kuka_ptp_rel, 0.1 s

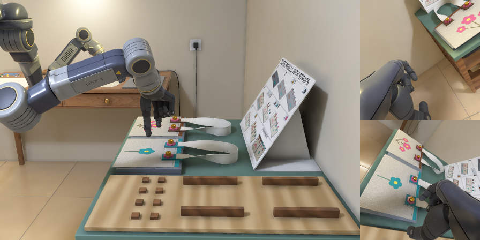R joints 28 72 -46 50 79 -91 -61, 618 -190 143, 0 0 -100, 27 96 0, 40, tips 15 9 124, 15 84 125, 6 43 74, -10 41 66, -21 39 60. L joints 87 38 -41 112 51 -102 -17, 375 439 128, 0 0 -100, -100 0 0, 30, tips 16 -16 107, 16 -78 108, 6 -44 74, -10 -40 66, -21 -39 60. Torso joints 531. Base. Camera 731 -1160 473, -4 95 -30, 100 4 -1

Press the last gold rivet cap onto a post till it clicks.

END
